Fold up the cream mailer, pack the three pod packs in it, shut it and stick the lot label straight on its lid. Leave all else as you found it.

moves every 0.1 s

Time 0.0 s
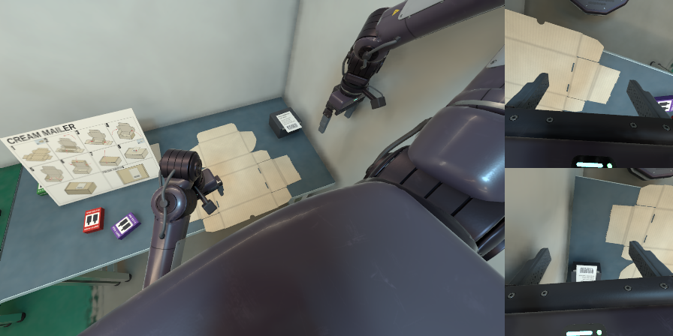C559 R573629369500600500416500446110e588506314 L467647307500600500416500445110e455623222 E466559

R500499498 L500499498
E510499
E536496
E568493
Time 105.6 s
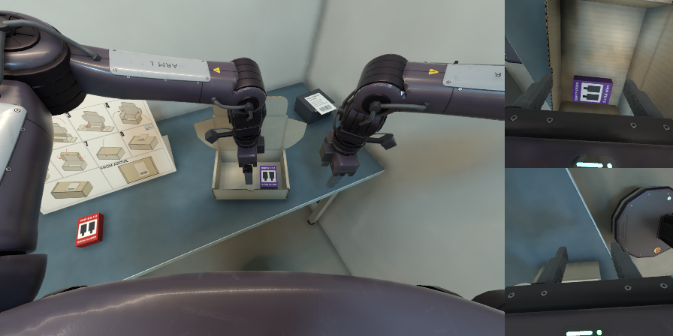C556 R557625327499600500499500400060e613531285 L498631338503600501498499600099e435535311 E500556

L436505477500495497500
L438506477500495497500e436502475
L438505477500495496500e438502467
L437505477500496496500e439506459
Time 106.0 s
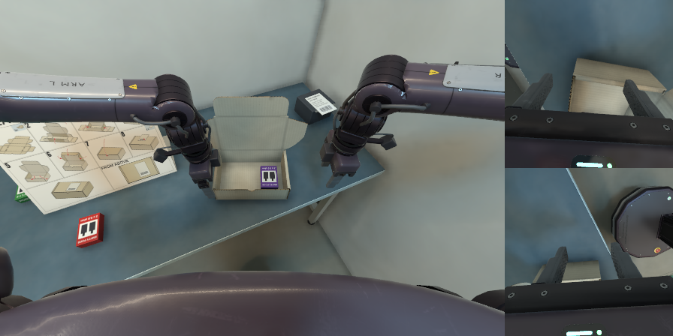C556 R558625327499600500499500400060e614531285 L470633328509600502490499600099e406536300 E500556

L437506477500496497500e444509453
L437506477500495497500e449512446
L437505477500495497500e455515440
L438505478501495497500e463516435
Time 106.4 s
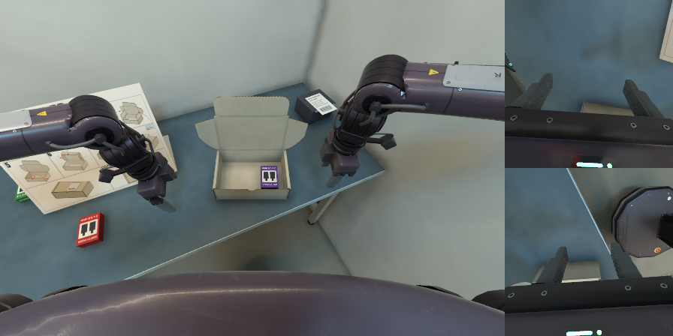C556 R558625327499600500499500400060e614531285 L442636319514599503483499599099e382541275 E500556

L438506477501495497500e471519432
L439505477500496496500e480524433
L438505478500495497500
L438506478500495497500
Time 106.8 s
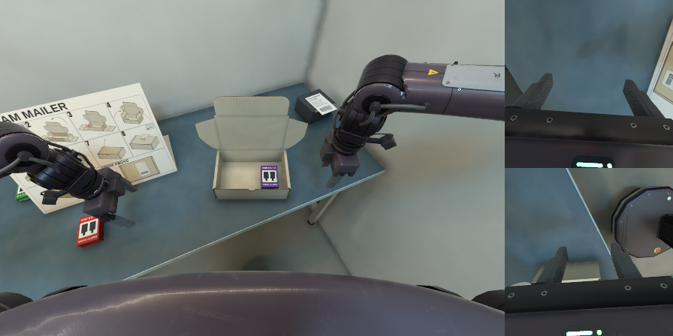C556 R558625327499600500499500400060e614531286 L415639310520598505476499597099e372552244 E500556

L438505478500495497500
L438505477500495497500e503503462
L446505480501496498500e503497475
L459503485501497499500e502493485
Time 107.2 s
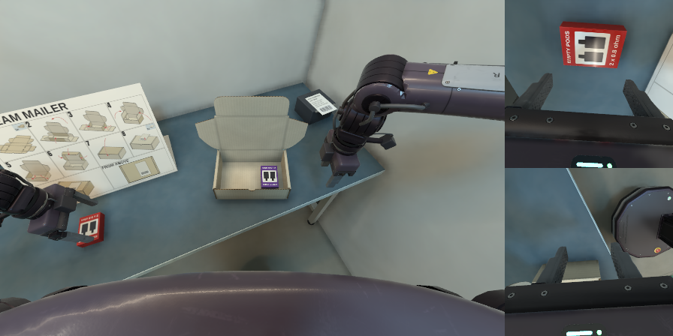C556 R558625328500600500499500400060e614531286 L389641301524597508470500595099e373555226 E500556

L475501491500498499500
L490500496
hold
hold
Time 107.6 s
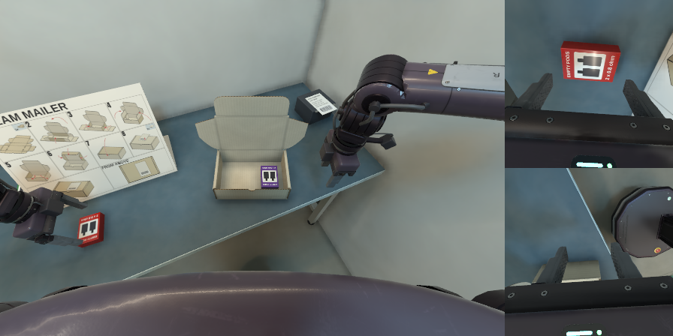C556 R558625328500600500499500400060e614531286 L384642300525597507469501595099e373554224 E500556

hold
hold
L499510498500499500507
L498521497
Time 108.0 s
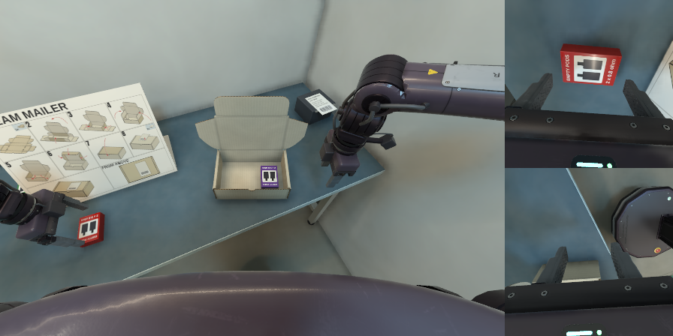C556 R558625328500600500499500400060e614531286 L384645300525597507468501595099e373554225 E500556

L499527498
L500527499
L501516499
hold
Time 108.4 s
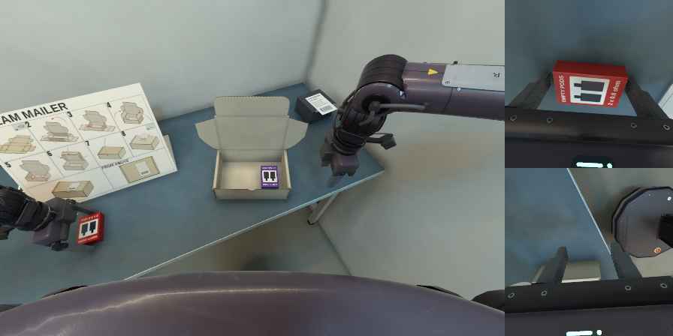C556 R558625328500600500499500400060e614531286 L384654300525597507468501595106e373553228 E500556

hold
hold
hold
hold
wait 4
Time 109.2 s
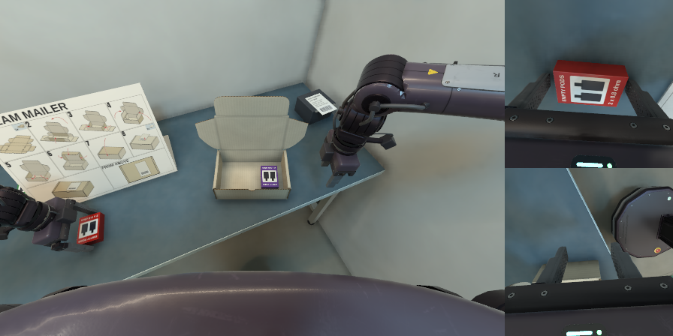C556 R558625328500600500499500400060e614531286 L384654300525597508468501595106e373553228 E500556

L501499499501499500472
hold
L501499499500500500500
hold
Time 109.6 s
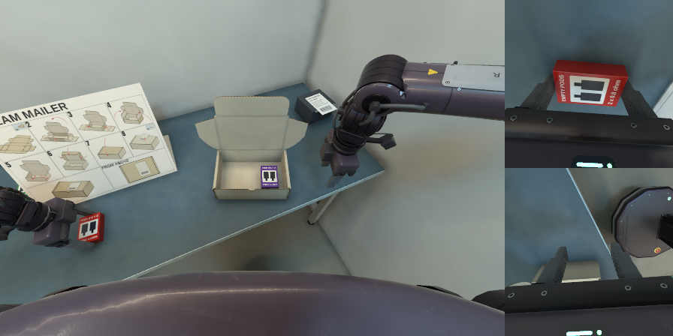C556 R558625328500600500499500400060e614531286 L384654300525597508467500594086e373553228 E500556

hold
hold
L501492499
L501481499
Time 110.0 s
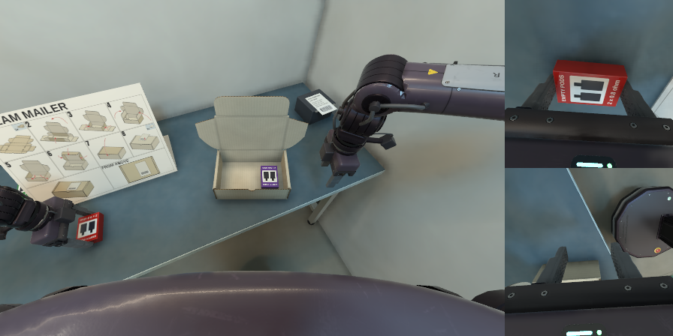C556 R558625328500600500499500400060e614531286 L384652300525597508467500595084e373553227 E500556

L511472504500501501500
L529469510500503500500
L545472517500504500500
L556480522500505500500
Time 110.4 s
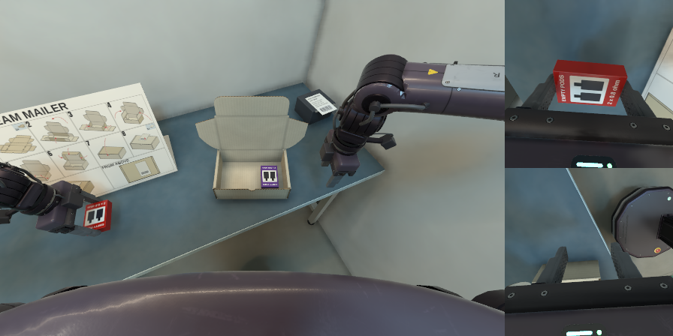C556 R558625328500600500499500400060e614531286 L398640306524597507471500596084e373553228 E500556

L561485524500505500500
L561487524500505500500
L561486523500506499500
L562486522500506499500
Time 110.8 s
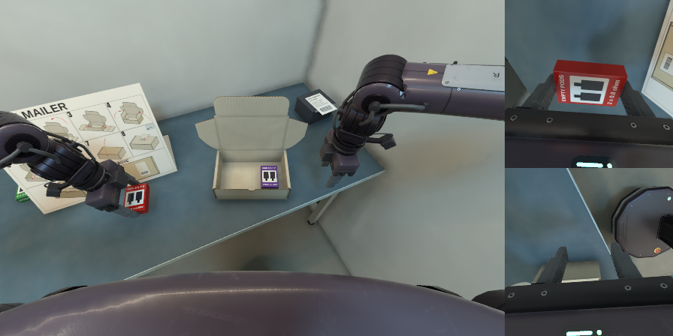C556 R558625327500600500499500400060e614531286 L425634316525597505480500598084e372551247 E500556

L562486523500505500500e512489558
L561487524500505500500
L560486524501506500500
L562487523501506499500
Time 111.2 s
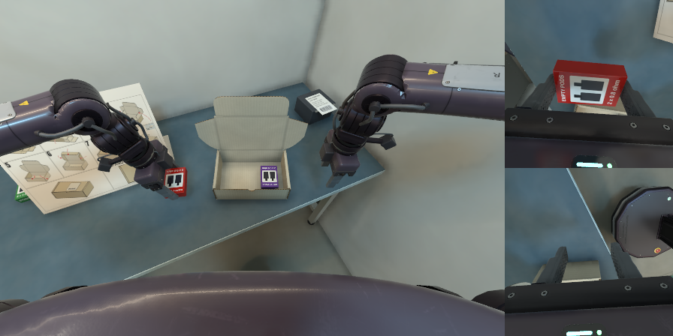C556 R558625327500600500499500400060e614531285 L453628326525597503488500599084e380547273 E500556

L562487523500505499500
L561489523500505500500e542490553
L561495523501505500500e546493548
L561503523501506500500e552499544
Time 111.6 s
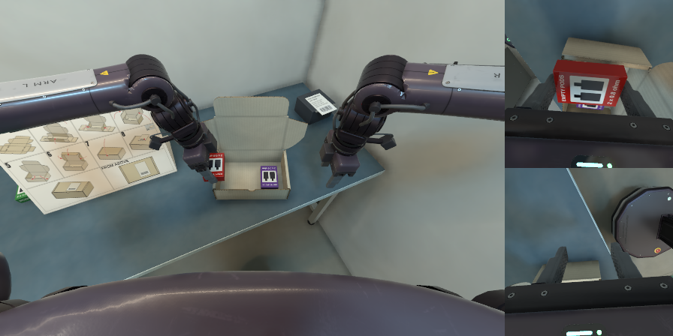C556 R558625327500600500499500400060e614531285 L480626337525597501496500600084e398544295 E500556

L558514520500505499500e552506537
L553525514500503499500
L537533508501502500500
L515540502
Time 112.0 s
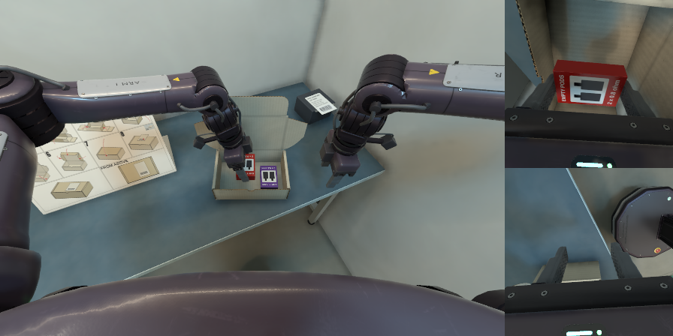C556 R557625327499600500499500400060e613531285 L500637342525597499501501600084e418548308 E500556

L501541500
L497537499
L501528499
L510516499
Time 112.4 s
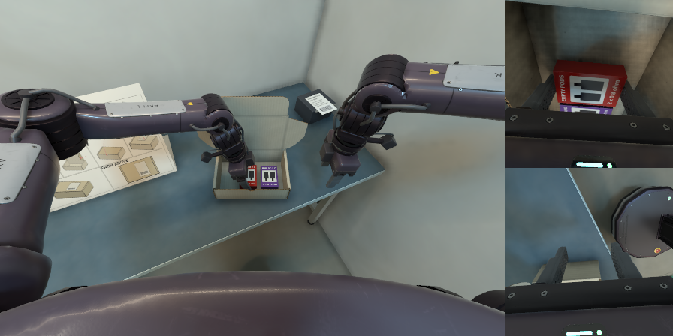C556 R558625327500600500499500400060e614531285 L502652342526597499501501600084e423557309 E500556

L512506499e512502503
L506501499
hold
hold
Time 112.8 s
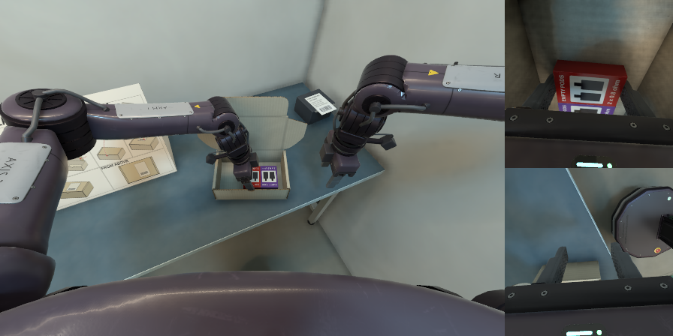C556 R557625327499600500499500400060e613531285 L504653342526597499501500600084e425558310 E500556

L499500499500500500515
hold
hold
hold
hold
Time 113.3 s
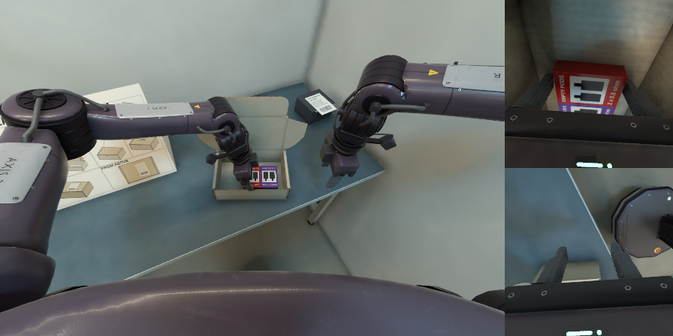C556 R557625327499600500499500400060e614531285 L504653342525597499501500600099e425558310 E500556

hold
L499497499
L499486499
L499473499
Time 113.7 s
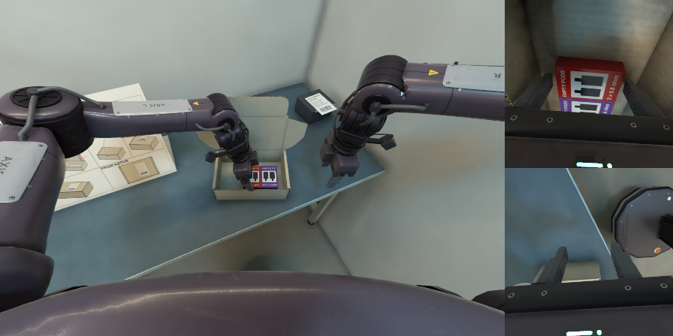C556 R557625327499600500499500400060e614531285 L504649342525597500501500600099e425557310 E500556

L498457499
L494448498
L474458493500499500500e473477490
L453475487500497500500e458485480
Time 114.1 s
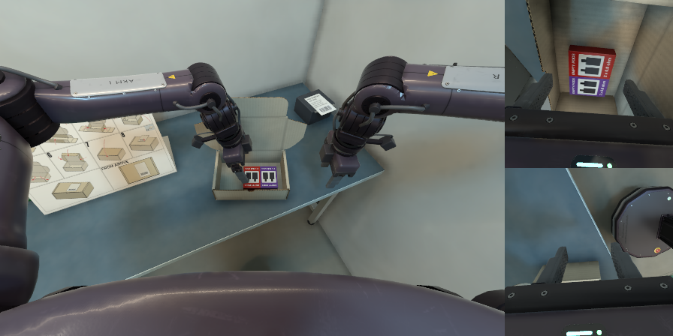C556 R557626327499600500499500400060e613532285 L496632341525597500500500600099e417548308 E500556

L443487480500495500500e450495472
L441495474499494500500e450500466
L442497473499494500500e453500461
L442498473500494500500e454502454
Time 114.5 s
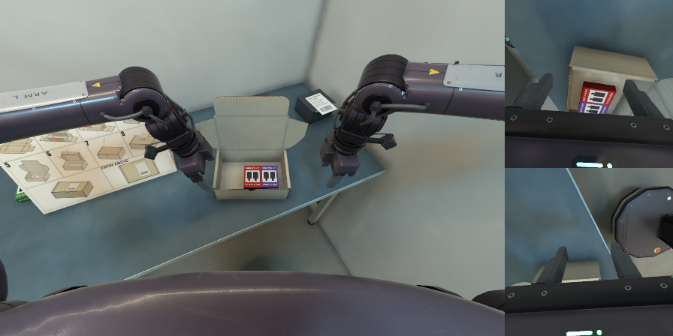C556 R558624327499600500499500400060e614531285 L471628330526597502490500600099e395545292 E500556

L443498473500494500500e459502450
L443498473499494500500
L443498473499494500500
L443498473500494500500
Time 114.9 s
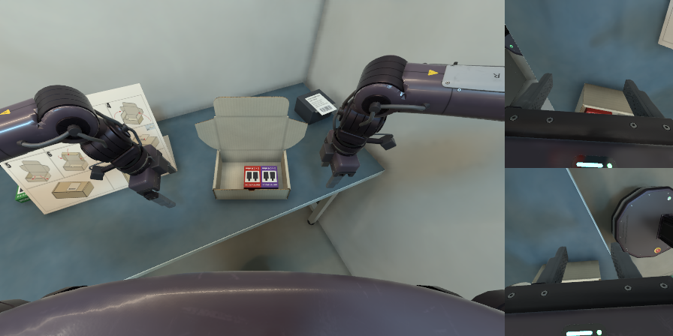C556 R558625327499600500499500400060e614531285 L445628319526596505481500598099e377548267 E500556

L443498473500494501500
L443498473499494501500
L443497474499494500500
L443498473500494500500
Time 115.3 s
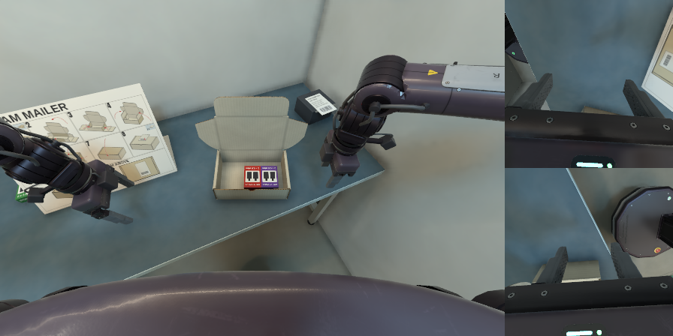C556 R558625327499600500499500400060e614531286 L419627308525596507472500596099e372552240 E500556

L444498473500494501500
Re499501501 L444498473500493501500e507496459
Re499501501 L443498474500493500500e508485465
L443498474499494500500e507476472
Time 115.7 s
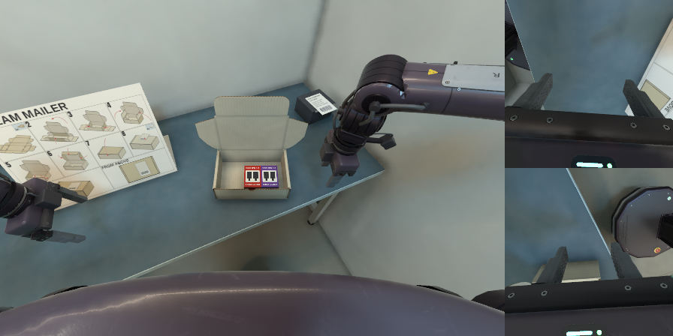C556 R558625328500600500499500400060e614531286 L393626297525596510462500593099e375550219 E500556

L444497474499494501500e508470481
L446497475500494501500e508469487
L456497479500495501500e506476495
L469498485500496501500e503487498
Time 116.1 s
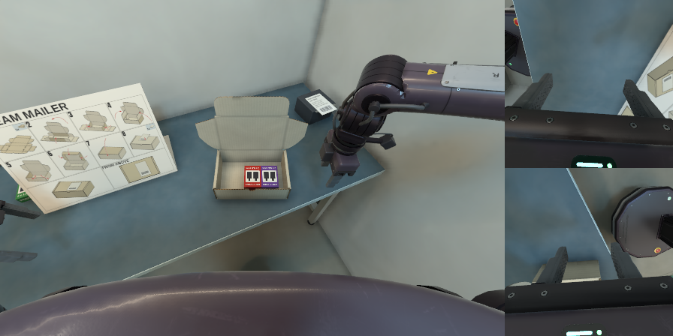C556 R558625328500600500499500400060e614531286 L371625287523597511455501589099e378537212 E500556

L485499492e501496500
L496499497
hold
hold
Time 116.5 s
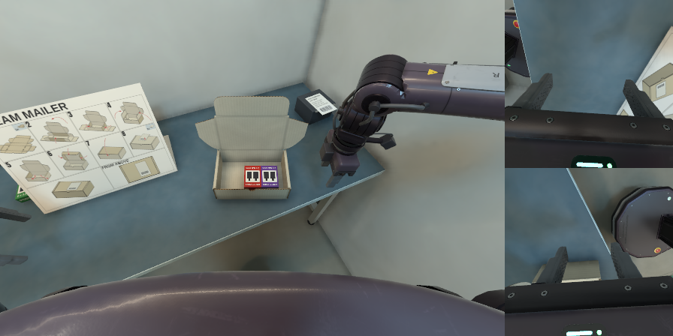C556 R558625328500600500499500400060e614531286 L368625286523597511454500589099e379536212 E500556

hold
B501506499
B503517497
B504529496
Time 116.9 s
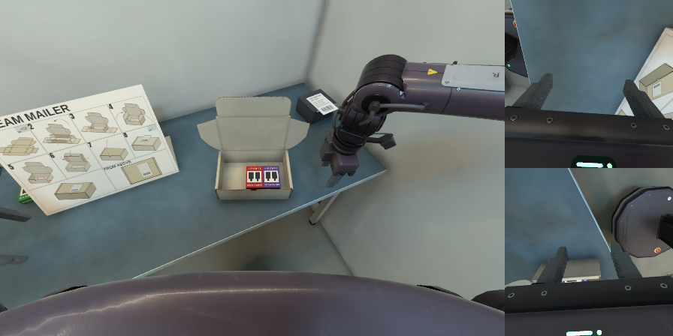C556 R557625328499600500499500400060e613532286 L368624286522597511454500589099e378536212 E500556

B506539495
B508547493
B508551492
B508552492
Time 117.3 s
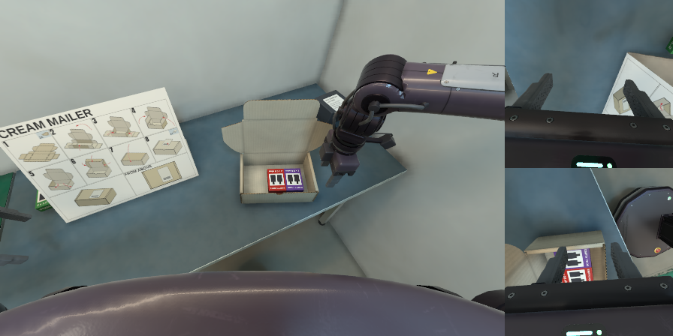C556 R558625328500600500499500400060e617531286 L369625286523597511454501589099e382536211 E500556

L502498498 B508551492
B507546493
B506539494
B505530496
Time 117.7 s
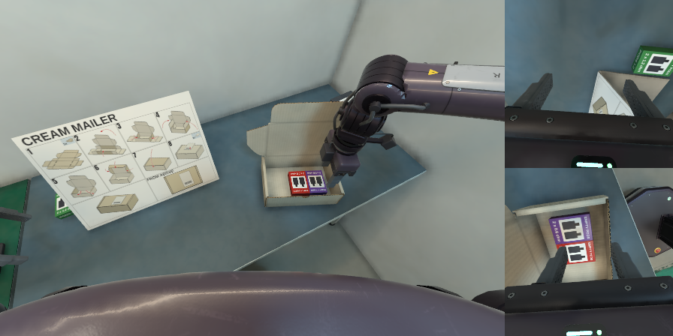C556 R559625328500600500499500400060e617531286 L369625286523597511454501589099e382536211 E500556

B503519497
B501507499
hold
hold
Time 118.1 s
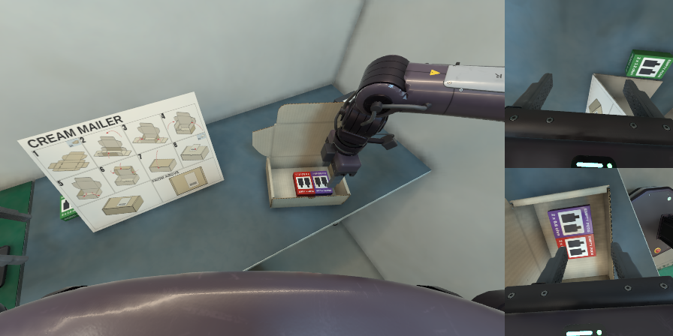C556 R558625328499600500499500400060e615532285 L369625286522597511454500589099e379536211 E500556

hold
hold
hold
hold
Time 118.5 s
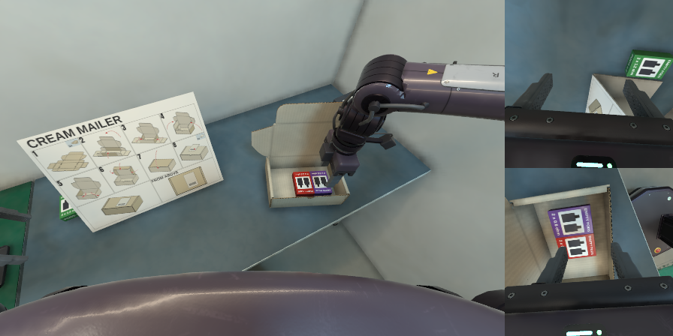C556 R558625328500600500499500400060e614531286 L369625286523597511454501589099e379536212 E500556

hold
hold
hold
R510492501505499505500 L498505510500500500507
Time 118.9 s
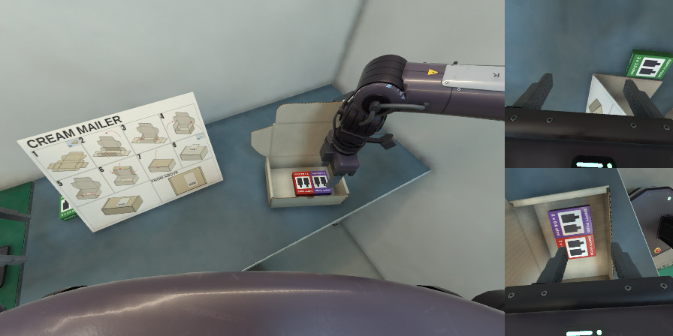C556 R558624328499600501499501400060e614531286 L368625287523597511454500589099e379536212 E500556

R520484504511497510500 L494511522
R528478505515496514500e542516438 L494514530
R532474505517495516500e540526426 L493516535
R535472508518494519500 L490519540
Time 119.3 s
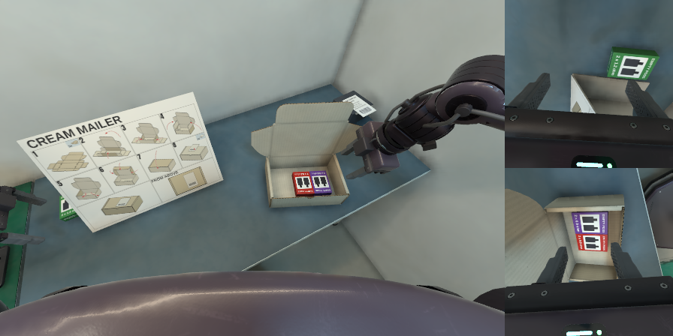C556 R570614330476594524503525403060e630539260 L365633302523597511454501589106e374541225 E500556

R538470513516494523500 L488522545
R537475520509494525500 L489521543
R530486527497494525500 L492516532501500500500
R523494532487495523500 L494511522
